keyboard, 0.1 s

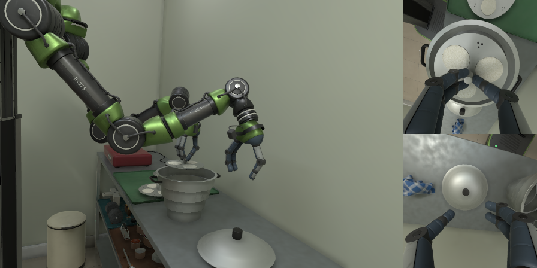R 139 200 780, -7 100 6, -70 -9 71, 55, tips 0 -37 146, 12 36 147, -12 36 147. L -44 229 1040, -7 100 -5, 75 8 65, 4, tips 0 12 144, 12 -9 146, -12 -8 146. Base. Camera 464, 1 13 99, 100 -7 0

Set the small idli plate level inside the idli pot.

L> x4
